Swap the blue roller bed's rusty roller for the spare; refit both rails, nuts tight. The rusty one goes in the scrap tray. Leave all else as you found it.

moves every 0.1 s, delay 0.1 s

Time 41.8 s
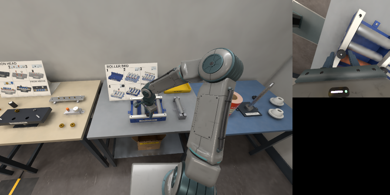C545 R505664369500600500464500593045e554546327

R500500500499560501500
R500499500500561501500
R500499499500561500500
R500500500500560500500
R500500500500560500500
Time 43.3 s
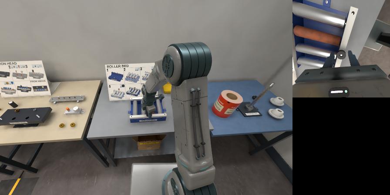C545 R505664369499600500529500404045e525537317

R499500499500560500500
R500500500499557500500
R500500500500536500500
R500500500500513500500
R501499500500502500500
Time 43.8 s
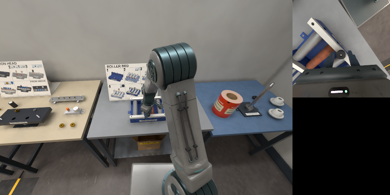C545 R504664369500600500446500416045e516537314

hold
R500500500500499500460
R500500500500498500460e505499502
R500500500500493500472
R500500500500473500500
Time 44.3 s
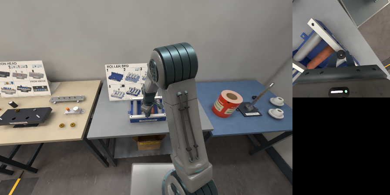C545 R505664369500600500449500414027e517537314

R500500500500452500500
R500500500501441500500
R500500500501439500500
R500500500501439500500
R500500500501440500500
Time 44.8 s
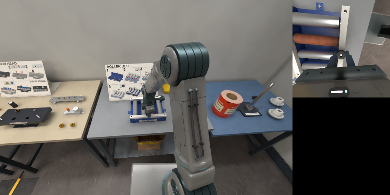C545 R505664369500600499544500410027e525537317

R500500500501440500500
R500500500501439500500e520502506
R500500500501439500500
R500500500501440500500
R500500500501440500500
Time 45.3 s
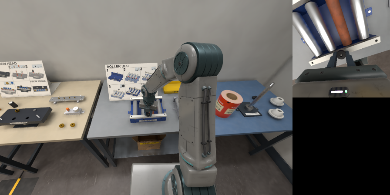C545 R504664369500600499600500499027e535538320

R500500500501439500500
R500500500501439500500e522506507
R500500500501439500500
R500500500501440500500
R500500500501440500500
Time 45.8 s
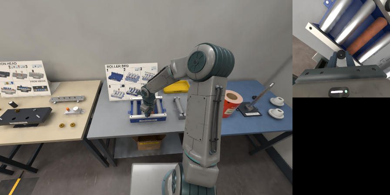C545 R504664369500600499545501589027e546542324

R500500500501439500500
R500500500501439500500e524511508
R500500500501440500500
R500500500501440500500
R500500500501439500500
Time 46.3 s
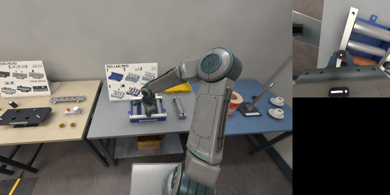C545 R504664369500600499450501586027e555546328

R500500500501439500500
R500500500501439500500e523518509
R500500500501444500500
R500500500501464500500
hold
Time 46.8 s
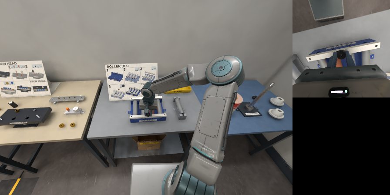C545 R504664368500600500400500496027e567556332

hold
hold
R500500500501502500517
R500500500501507500500
R500500500500527501500
R500500500500548501500
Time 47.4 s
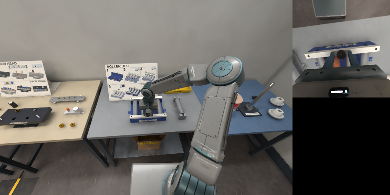C545 R504664369500600500400500503044e566554332

R500500501500558500500
R500500500500560500500e479484492
R500499500500561500500
R501499500500561501500
R500500500500561501500
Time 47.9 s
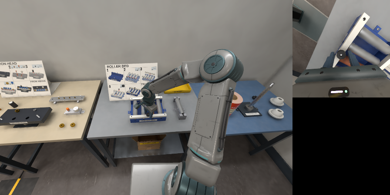C545 R504664369500600500454500589044e554546327

R500500499500560500500
R500500500499560500500
R500499500499561501500e481492493
R500500500500561501500
R500500500500560500500
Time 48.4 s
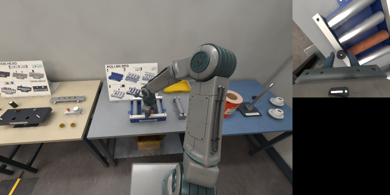C545 R504664369499600500559500581044e543540323

R500500500500560500500
R500499500500561500500
R500500499499561501500e484496494
R500500500500560501500
R501500500500560500500
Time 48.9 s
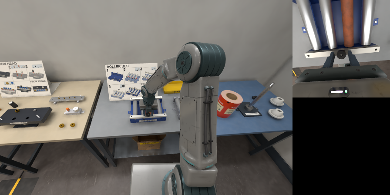C545 R504664369500600500600500494044e534538320

R500499500499560500500
R500500500500561501500
R500500500500561501500
R500500500500560500500
R500500500499560500500e485500495
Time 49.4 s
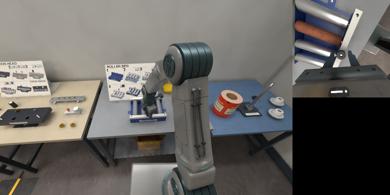C545 R504664369500600500529500404044e522537316

R500500500500560500500
R501500500500556500500
R500500499500536500500
R500500500500514500500
hold
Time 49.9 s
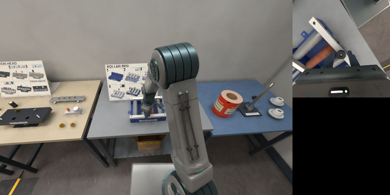C545 R505664369500600500445500416044e517537314

hold
R500500500500498500460
R500500500500493500460
R500500500500473500462
R500500500500452500500
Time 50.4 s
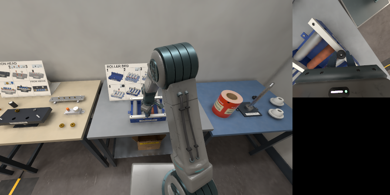C545 R505664369500600500452500412028e518537314

R500500500500441500500
R500500500501439500500e521500506
R500500500501439500500
R500500500501439500500
R500500500500439500500
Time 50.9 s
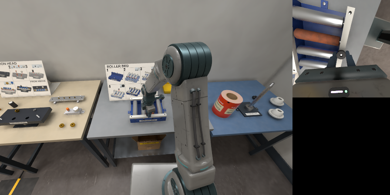C545 R505664369500600500544500410028e526537317

R500500500500440500500
R500500499500440500500
R500500499501439500500
R500500499501439500500e521504507
R500500499500440499500
